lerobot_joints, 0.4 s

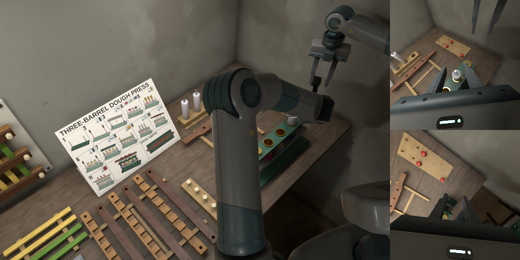R joints 117 38 -107 70 -70 97 70, 701 -335 243, 0 0 -100, -63 -78 0, 46. L joints 137 -5 -119 107 -104 49 104, 604 -175 234, 68 -24 -70, -33 -94 0, 54. Torso joints 582. Base. Camera -39 345 997, 65 -14 -75, -28 -96 -6
{"right_j1.pos": 116.9, "right_j2.pos": 37.6, "right_j3.pos": -106.8, "right_j4.pos": 70.0, "right_j5.pos": -70.3, "right_j6.pos": 97.1, "right_j7.pos": 69.5, "right_grip.pos": 36, "left_j1.pos": 136.8, "left_j2.pos": -5.5, "left_j3.pos": -119.0, "left_j4.pos": 107.0, "left_j5.pos": -104.1, "left_j6.pos": 49.0, "left_j7.pos": 104.0, "left_grip.pos": 42, "t1.pos": 582.1, "forward.pos": 0.0, "left.pos": 0.0, "turn_left.pos": 0.0}

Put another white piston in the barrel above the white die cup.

{"right_j1.pos": 116.9, "right_j2.pos": 37.5, "right_j3.pos": -106.8, "right_j4.pos": 69.8, "right_j5.pos": -70.3, "right_j6.pos": 97.1, "right_j7.pos": 69.5, "right_grip.pos": 36, "left_j1.pos": 134.5, "left_j2.pos": 3.1, "left_j3.pos": -122.0, "left_j4.pos": 100.8, "left_j5.pos": -97.1, "left_j6.pos": 45.1, "left_j7.pos": 85.9, "left_grip.pos": 42, "t1.pos": 581.7, "forward.pos": 0.0, "left.pos": 0.0, "turn_left.pos": 0.0}
